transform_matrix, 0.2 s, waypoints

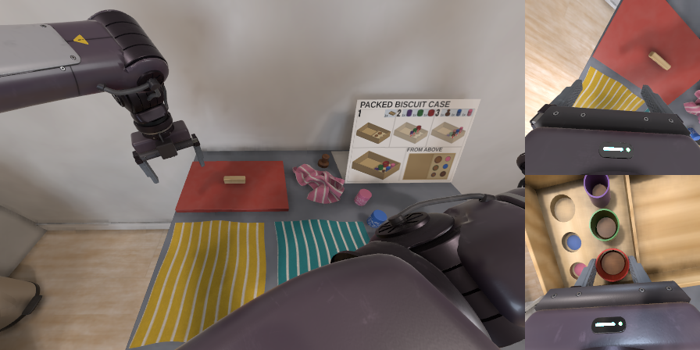R -42 -644 56, -26 17 -95, 57 82 0, 57. L 512 -9 198, 0 0 -100, 0 -100 0, 110. Base. Head -30 48. Camera 122 -42 536, 58 -33 -75, -50 -87 0
right matrix: -0.779 0.572 -0.257 -0.042 0.545 0.820 0.175 -0.644 0.311 -0.004 -0.951 0.056; gripper: 0.057
left matrix: 1.000 -0.001 0.000 0.512 -0.001 -1.000 0.001 -0.009 0.000 -0.001 -1.000 0.198; gripper: 0.110
base: 0.000 0.000 0.000
head: -0.522 0.839

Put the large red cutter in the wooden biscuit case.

right matrix: -0.786 0.565 -0.252 -0.043 0.539 0.825 0.170 -0.643 0.304 -0.003 -0.953 0.055; gripper: 0.070
left matrix: 1.000 -0.001 0.001 0.512 -0.001 -1.000 0.002 -0.010 0.001 -0.002 -1.000 0.198
head: -0.520 0.838
